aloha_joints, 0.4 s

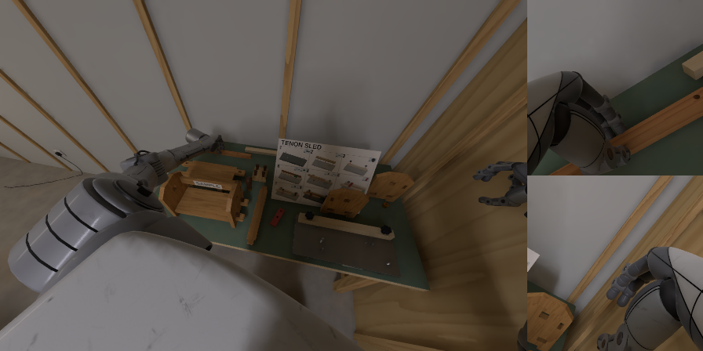R joints 23 32 -1 126 32 -80 15, 651 -298 1203, 39 10 -91, 88 24 40, 43, tips 14 21 134, 26 81 135, 7 81 135, -11 43 71. L joints 19 55 -29 56 55 -24 21, 631 684 851, 13 -6 -99, -93 -36 -10, 12, tips 16 -35 134, 24 -63 135, 6 -63 135, -11 -63 131. Torso joints 890. Base. Head 33 51. Camera 119 43 1583, 52 34 -78, 55 -84 0
[0.339, 0.953, -0.507, 0.979, 0.968, -0.426, 0.375, 0.12, 0.016, -0.035, 0.134, 0.024, -0.063, 0.135, 0.006, -0.063, 0.135, -0.011, -0.063, 0.131, 0.406, 0.567, -0.025, 2.204, 0.554, -1.400, 0.268, 0.42, 0.014, 0.021, 0.134, 0.026, 0.081, 0.135, 0.007, 0.081, 0.135, -0.011, 0.043, 0.071, 0.890, 0.000, 0.000, 0.000, 0.577, 0.895]

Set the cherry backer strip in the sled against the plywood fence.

[0.325, 0.970, -0.491, 1.021, 0.942, -0.448, 0.408, 0.00, 0.017, -0.042, 0.132, 0.024, -0.059, 0.134, 0.006, -0.061, 0.134, -0.011, -0.062, 0.131, 0.406, 0.567, -0.024, 2.205, 0.554, -1.400, 0.268, 0.42, 0.014, 0.021, 0.135, 0.026, 0.081, 0.135, 0.007, 0.081, 0.135, -0.011, 0.044, 0.071, 0.890, 0.000, 0.000, 0.000, 0.576, 0.895]
